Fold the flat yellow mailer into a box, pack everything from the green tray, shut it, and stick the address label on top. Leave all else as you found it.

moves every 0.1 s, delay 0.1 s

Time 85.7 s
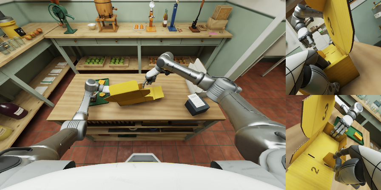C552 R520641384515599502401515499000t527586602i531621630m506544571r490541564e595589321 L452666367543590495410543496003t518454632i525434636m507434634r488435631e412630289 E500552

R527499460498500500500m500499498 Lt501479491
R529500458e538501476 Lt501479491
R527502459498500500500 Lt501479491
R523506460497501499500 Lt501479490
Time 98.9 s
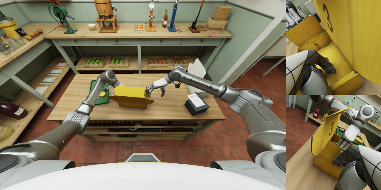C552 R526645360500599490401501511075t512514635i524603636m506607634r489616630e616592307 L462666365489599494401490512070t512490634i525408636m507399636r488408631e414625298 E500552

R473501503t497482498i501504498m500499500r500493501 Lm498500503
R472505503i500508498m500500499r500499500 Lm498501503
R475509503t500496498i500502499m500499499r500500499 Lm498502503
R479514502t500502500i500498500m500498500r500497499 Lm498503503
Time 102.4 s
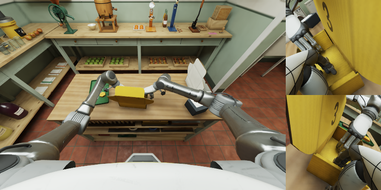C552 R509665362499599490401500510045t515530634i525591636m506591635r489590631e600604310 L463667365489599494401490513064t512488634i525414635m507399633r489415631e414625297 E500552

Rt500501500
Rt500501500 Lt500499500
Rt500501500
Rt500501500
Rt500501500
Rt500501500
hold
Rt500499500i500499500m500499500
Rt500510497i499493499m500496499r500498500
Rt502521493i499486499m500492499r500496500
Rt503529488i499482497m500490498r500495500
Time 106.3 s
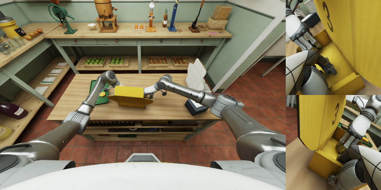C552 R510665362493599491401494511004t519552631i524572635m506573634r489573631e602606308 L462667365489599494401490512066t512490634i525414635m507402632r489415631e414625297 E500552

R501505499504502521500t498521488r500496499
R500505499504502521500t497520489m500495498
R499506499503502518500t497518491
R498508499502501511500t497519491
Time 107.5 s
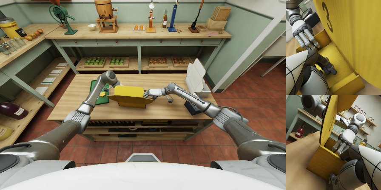C552 R510667364458591499410458512004t520554629i525576634m507573634r489575631e606616298 L462667366489599494401489512066t512490634i525414635m506402633r489415631e414625300 E500552

R497499499t501519491
R497499499t501519491
Rt502520490i499486497
Rt502521490m500495498
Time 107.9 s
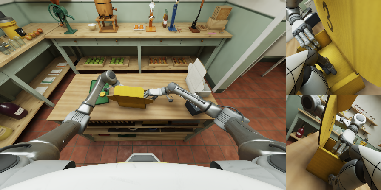C552 R510666362458591498410459513004t519553630i525573634m507573635r489574632e607615296 L462667365489599493401490513066t512490634i525414635m507402632r489415631e414625298 E500552

Rt502521489
R497500499500500501500t501513494i499492498m500497498r500497499
R496498500497500496500t500502499i500499500m500499500r500499500
R496497500496499493500t500499500i500501500m500501500r500501500
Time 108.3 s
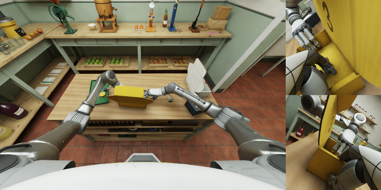C552 R510666362460592497409461513004t519553630i525573634m507573635r489574632e607615296 L462667365489599494401489512066t512490634i525414635m507402632r489415631e414625298 E500552

R496498500
Rt500500499i500502500m500501500r500501500
Rt500501499m500502500r500502500
R496499500499500496500t500498499i500504500m500504500r500505500
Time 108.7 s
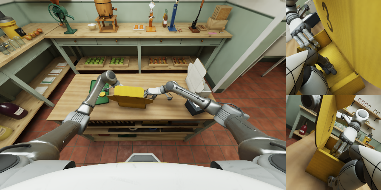C552 R510665362465593494407466513009t519549631i525575634m507574635r489575632e607612299 L462667365489599494401489512066t512490634i525414635m507402632r489415631e414625297 E500552

R492495501496498486500t497484502i500509501m500508500r500507500
R490485501493497479500t495474503i500509501 L496501499e503499502
R492467502492497480500t495471502m500504500r500502500 L492482500e499494506
R499454504493499485500t498486501i500502500m500500501r500499500 L491462502e491485512
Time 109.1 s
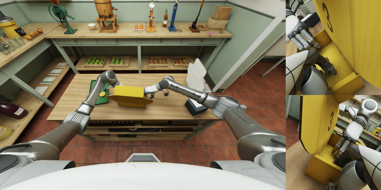C552 R508663362481597488402483513030t516535632i525583635m507581635r489582632e603606307 L462666365488599493401489512065t512489634i525414635m507401633r489415631e414625297 E500552

R510450507495503490500t500497500i500499500m500498500r500498500 L495448503t500502500i500495501m500505501r500493500e481474519
R520453512498507493500t500503501m500497500r500498500 L495449506500498500500i500494501m500503501e479469522
R527457517501511495500i500498501 L485457515499494498500i500495500
R530459521503512497500i500497500 L476463524498490496500
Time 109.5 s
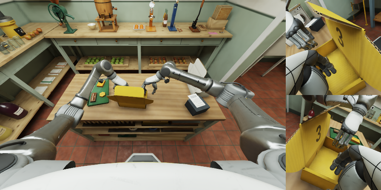C552 R514642366498598482402501519043t514522634i525583635m507580635r489580632e605591315 L458646367486599493401487510064t512489634i525409636m506408636r489409631e408617302 E500552

R530461521503513498500i500497500 L471467527497488495500
R526466518503511498500i500497500 L469467528498487495500
R514482509i500497500 L469467528498487496500
R504494502500502499500i500498500 L474472524499489497500
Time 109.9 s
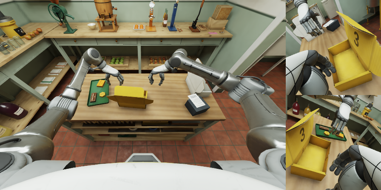C552 R525627374498599486407503536041t514523634i525580635m507579635r489580632e613582313 L446632378495599487400494493065t512489634i525408635m506408636r489408631e403607308 E500552

R500500499 L486485513499494498500
hold
L501499498
L501499498
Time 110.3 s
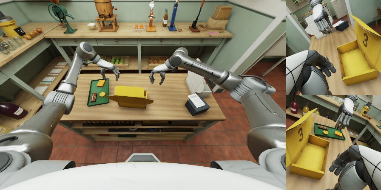C552 R526627374499599486407504536040t514522634i525579635m507579635r489580632e614581313 L441627383499599485401497485065t512489634i525408635m506408636r489408631e402601312 E500552

hold
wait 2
L500500498
hold
hold
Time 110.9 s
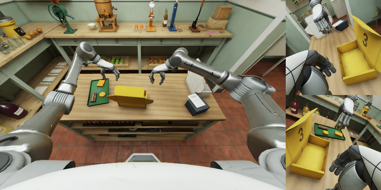C552 R526627374499599486407504536040t514522634i525579635m507579635r489580632e614581313 L441627383499599486401497485065t512489634i525408635m506408636r489408631e401601311 E500552

hold
L500499499t500501500
Lt499504501i500495501m500498500r500504499
Lt498511501i500488501m500492500r499521492
Lt497516500i500486501m500485500r500544470
Lt498516498i500488499m500483499r500541451
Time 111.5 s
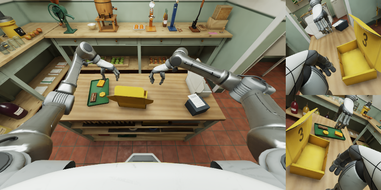C552 R526627374499599486407504536040t514522634i525579635m507579635r489580632e614581313 L441627383499599486401497485074t511494635i525402636m506405636r488415629e401601311 E500552

Li500492498m500487499r502524451
Li500495499
hold
hold
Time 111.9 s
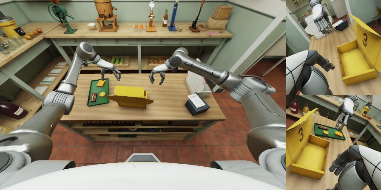C552 R526627374499599486407504536040t514522634i525579635m507579635r489580632e614581313 L441627383499599486401497485103t509510633i525392636m506388635r489456574e401601311 E500552

Lr500500499
L502499500501499499500
L505500503503499498500
L508502508505498497500
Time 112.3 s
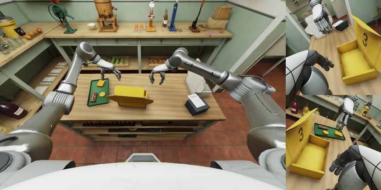C552 R526627374499599486407504536040t514522634i525579635m507579635r489580632e614581313 L441627384499599486401497485103t509510633i525388635m506387635r489457572e401601311 E500552

L511503512507497495500
L514504516510496493500
L517504519512495491500e506508498
L518503522514494490500e506509497
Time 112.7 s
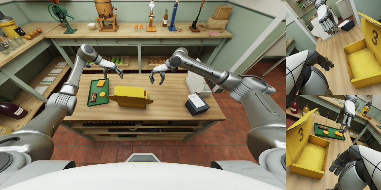C552 R526627374499599486407504536040t514522634i525579635m507579635r489580632e614581313 L446628389507600496402506481103t509510633i525387635m506387635r489457572e404604311 E500552

L518501527516492489500e508510497
L518500530517490488500e510512496
L517499533518488488500e511513495
L513497535519485487500e512515493
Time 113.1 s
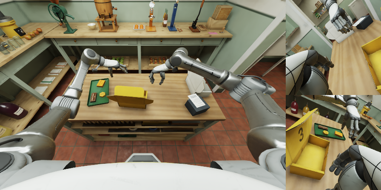C552 R526627374499599486407504536040t514522634i525579635m507579635r489580632e614581313 L454629402521596518407525474103t509510633i525387635m506387635r489457572e406608309 E500552

L508495536520482487500e513517492
L501495536520479488500e514518490
L493495536519476488500e515518490
L485495534519474489500e516518490
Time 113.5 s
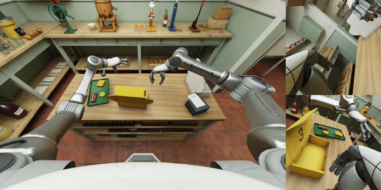C552 R526627374499599486407504536040t514522634i525579635m507579635r489580632e614581313 L458627419529583548422549463103t509510633i525387635m506387635r489457572e411615305 E500552

L479494531518472491500e517517491
L476490528517471494500e517513494
L477485525516471498500e518508499
L478484521514470501500e519504502
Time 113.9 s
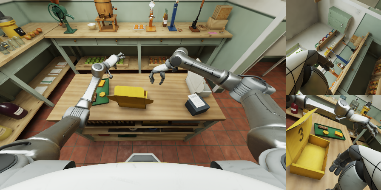C552 R526627374499599486407504536040t514522634i525579635m507579635r489580632e614581313 L451625432518566573443567452103t509510633i525387635m506387635r489457572e416621302 E500552

L479486515510470503500e520502505
L477492509505470504500e520500506
L476501501500469506500e521500506
L477507493496469506500e520499506
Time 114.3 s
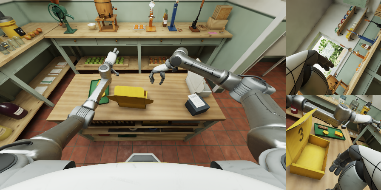C552 R526627374499599486407504536040t514522634i525579635m507579635r489580632e614581313 L438620442480553582466575443103t509510633i525387635m506387635r489457572e421621303 E500552

L478516486490471507500e517498506
L481522480486472507500e516497507
L483526474483474505500e515496508
L481526470482474500500e513493509
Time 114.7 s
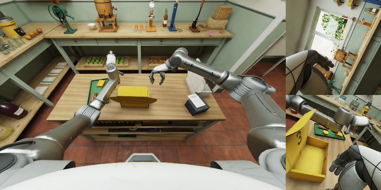C552 R526627374499599486407504536040t514522634i525579635m507579635r489580632e614581314 L427626437444558560487565425103t509510633i525387635m506387635r489457572e428622304 E500552

L474521470484471490500e510489511
L464515472491466476500e506485516
L458509475501461465500e502482518
L460503480508460462500e499480518
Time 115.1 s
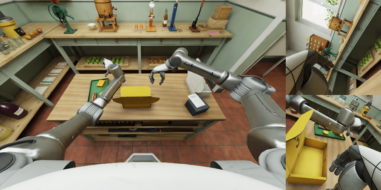C552 R526627374499599486407504536040t514522634i525579635m507579635r489580632e613581314 L416637424439576521529546416103t509510633i525387635m506387635r489457572e431619307 E500552

L468500484510463465500e497480517
L475498486509467471500e497481515
L482496488508471476500e498483513
L487497490506475480500e498485512
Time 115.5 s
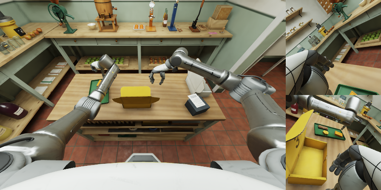C552 R526627374499599486407504536040t514522634i525579635m507579635r489580632e614581313 L404639416476597509584525452103t509510633i525387635m506387635r489457572e429613312 E500552

L490497492505479484500e499487510
L493497493503484488500e499488509
L495497494502488491500e499490507
L497497496501493495500
